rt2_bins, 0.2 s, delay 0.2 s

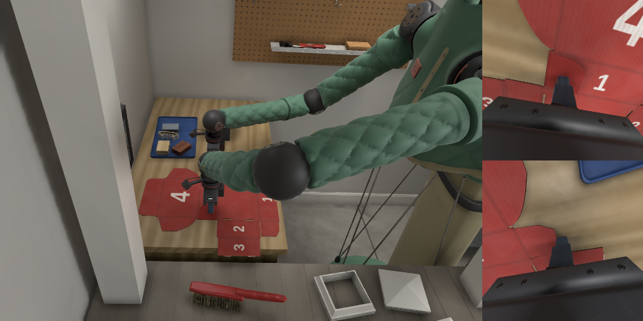R 772 -194 796, 0 -1 -100, 6 -100 1, 0. L 754 75 800, 0 0 -100, 6 -100 0, 0. Base. Camera 663 1016 1771, 0 -79 -62, -100 -4 6

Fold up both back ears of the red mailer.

0 127 139 142 128 128 128 255 128 128 128 128 128 128 254 128 128 128
